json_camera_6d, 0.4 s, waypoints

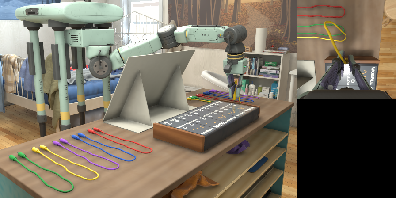R 370 -27 1246, 11 92 36, 76 16 -64, 11. Base. Camera 368, 0 -97 -24
{"arm": {"position": [0.370, -0.027, 1.246], "rotation": [0.644, -0.348, 0.681, 0.756, 0.156, -0.635], "gripper": 0.011}, "base": [0.000, 0.000, 0.000]}

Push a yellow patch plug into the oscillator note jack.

{"arm": {"position": [0.369, -0.041, 1.241], "rotation": [0.645, -0.347, 0.681, 0.756, 0.156, -0.636], "gripper": 0.006}, "base": [0.000, 0.000, 0.000]}
